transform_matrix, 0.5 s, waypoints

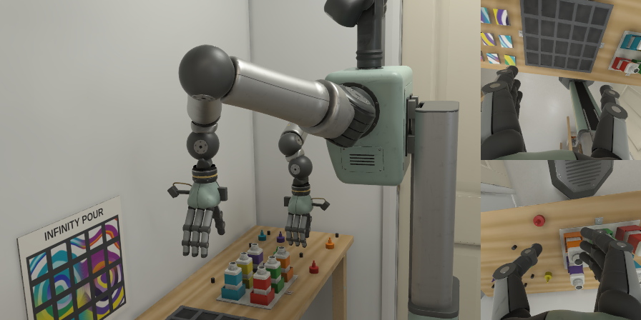R 301 -223 964, -1 1 -100, 10 100 0, 62, tips 0 -40 145, 23 39 147, 0 39 147, -23 39 147. L 392 275 1125, 0 0 -100, 0 -100 0, 126, tips 0 76 145, 23 -74 147, 0 -74 147, -23 -74 147. Base. Camera -159 1394 1575, 37 -91 -20, -93 -37 -4
right matrix: -0.995 0.098 -0.005 0.301 0.098 0.995 0.005 -0.223 0.006 0.004 -1.000 0.964; gripper: 0.062; thumb: 0.000 -0.040 0.145; index: 0.023 0.039 0.147; middle: 0.000 0.039 0.147; ring: -0.023 0.039 0.147
left matrix: 1.000 0.001 -0.003 0.392 0.001 -1.000 -0.001 0.275 -0.003 0.001 -1.000 1.125; gripper: 0.126; thumb: 0.000 0.076 0.145; index: 0.023 -0.074 0.147; middle: 0.000 -0.074 0.147; ring: -0.023 -0.074 0.147
base: 0.000 0.000 0.000

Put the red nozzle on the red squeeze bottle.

right matrix: -0.994 0.109 -0.007 0.279 0.109 0.994 0.006 -0.283 0.008 0.005 -1.000 0.893; gripper: 0.063; thumb: 0.000 -0.041 0.145; middle: 0.000 0.040 0.147
left matrix: 1.000 0.001 -0.002 0.392 0.001 -1.000 0.000 0.274 -0.002 0.000 -1.000 1.125
